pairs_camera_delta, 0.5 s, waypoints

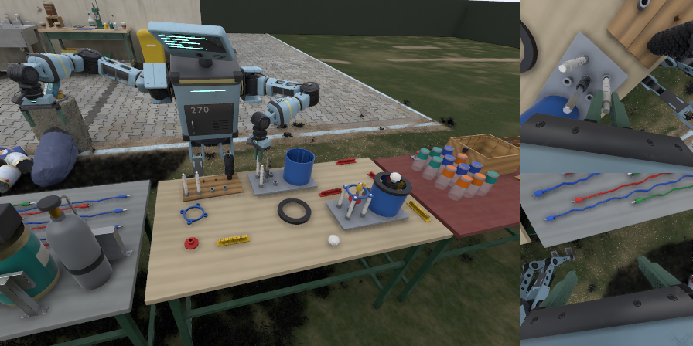R -936 -221 1076, -5 80 59, -97 10 -21, 110. L -7 -75 1254, -5 81 59, -67 -46 58, 15. Base. Camera 833, 4 -80 -59

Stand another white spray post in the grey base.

R: position x=+1 y=+0 z=+0 rotation rx=+0.1 ry=+0.1 rz=+0.0 | L: position x=-1 y=+11 z=+7 rotation rx=+0.6 ry=+0.2 rz=-0.4 grip=-5 | base forward=+0 left=+0 turn_left=+0.0
